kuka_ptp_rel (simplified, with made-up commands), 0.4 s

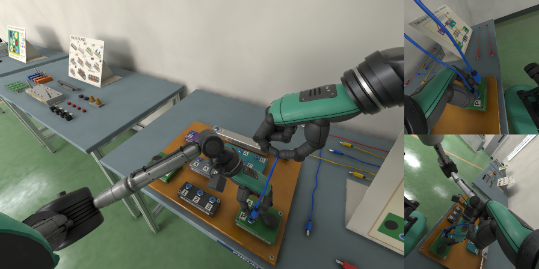R joints 83 50 -58 125 101 -73 -6, 352 -30 1105, 0 5 -100, 15 99 5, 0, tips 18 39 107, 19 52 108, 6 45 63, -10 43 56, -22 42 51. L joints 36 29 -46 112 71 -77 -18, 352 -26 888, -24 -11 -96, -20 98 -6, 5, tips 15 -36 124, 24 -54 125, 6 -57 125, -10 -43 56, -22 -42 51. Torso joints 274. Base. Head 18 36. Camera 124 26 1336, 71 24 -66, 30 -95 -3

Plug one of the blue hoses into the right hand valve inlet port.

R: PTP_REL {A1 -0.84, A2 0.41, A3 -0.34, A4 0.55, A5 -0.70, A6 0.63, A7 -0.22}
L: PTP_REL {A1 -0.68, A2 0.18, A3 0.15, A4 0.45, A5 -0.01, A6 0.80, A7 -0.35}
L: GRIP(0.0)
